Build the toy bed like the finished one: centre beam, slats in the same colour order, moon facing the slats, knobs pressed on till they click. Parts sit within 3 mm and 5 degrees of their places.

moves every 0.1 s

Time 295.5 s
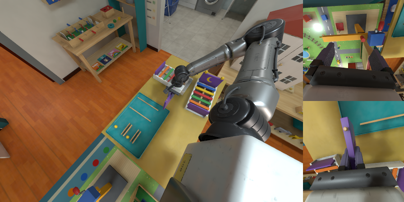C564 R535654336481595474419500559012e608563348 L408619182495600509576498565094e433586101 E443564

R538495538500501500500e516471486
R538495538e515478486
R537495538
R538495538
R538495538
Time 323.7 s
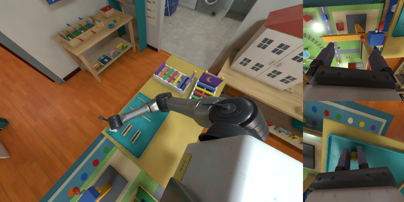C564 R431694291466594506518500598022e522640316 L408619181495600509576498564094e433586100 E443564

R512484507500503500500
R520480511500505500500
R530479516500506500500
R538480521500508500500
R544484524500510500500
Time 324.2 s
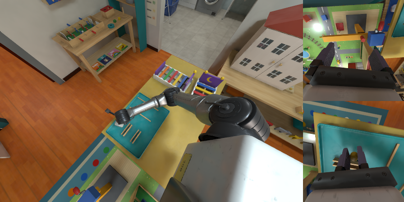C564 R445684299467594510529500596022e534639324 L408619181495599509576498564094e433586100 E443564

R547487525500511499500
R548488526500511499500
R548488527500510500500
R547488527500510500500
R547488526500511499500
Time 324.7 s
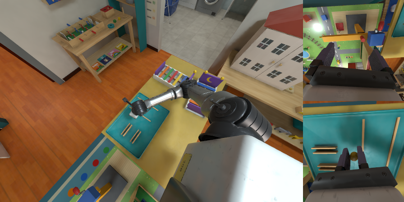C564 R471677313469594516547500588022e559633335 L408620181495599509576498564094e433586100 E443564

R548488526500511499500e545476517
R548488526500511500500e546471517
R547487526500511500500
R548487526500511500500
R548487526500510500500
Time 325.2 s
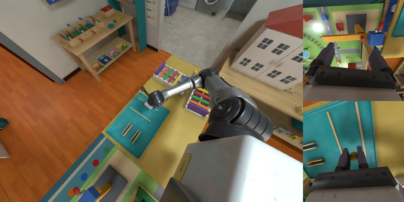C564 R497670327473594522564500577022e583618343 L408620181495600509576498564094e433586100 E443564

R548488526500510500500
R547488526500511500500
R547487526500511499500
R547487526500510499500
R548487526500510500500
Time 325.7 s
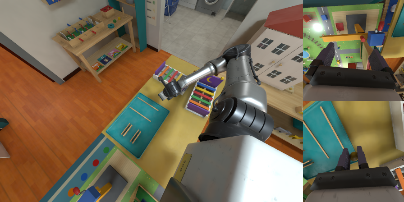C564 R523663341478594527578500563022e602587348 L408620181495599509576498564094e433586100 E443564

R548487526500511500500
R548488526500511500500
R548488526500511500500e501434495
R548487526500510500500e500442491
R548487526500510500500
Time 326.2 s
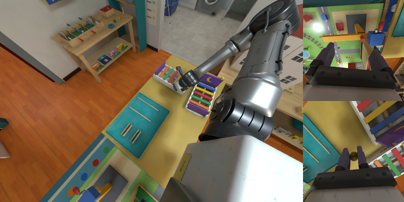C564 R549656354484594531589500546022e604550347 L408619181495600509576498564094e433586100 E443564

R547488525500511499500
R543491523500510499500e508473486
R537495520500508500500e513486486
R527501514500506500500e514498489
R518505509500504500500e512505493
